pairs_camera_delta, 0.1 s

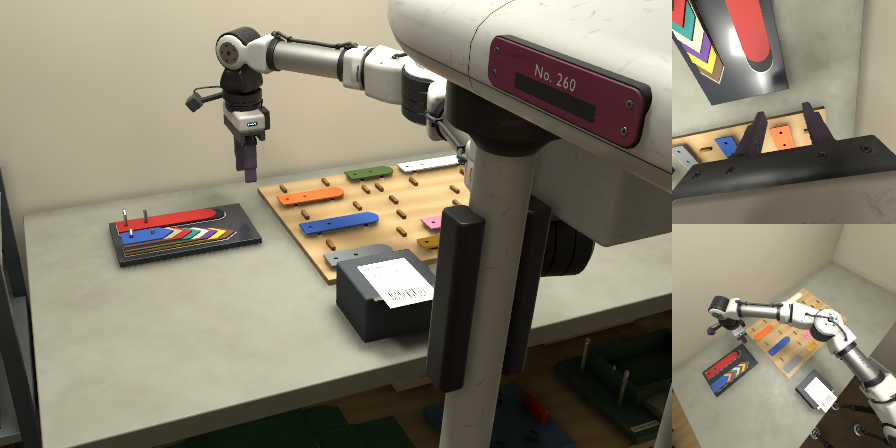R -166 -100 1373, -1 89 45, -38 -42 82, 50. Base. Camera 620, 1 -89 -45

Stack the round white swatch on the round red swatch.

position x=+48 y=-11 z=+23 rotation rx=+0.0 ry=+0.1 rz=-0.1 | base forward=+0 left=+0 turn_left=+0.0
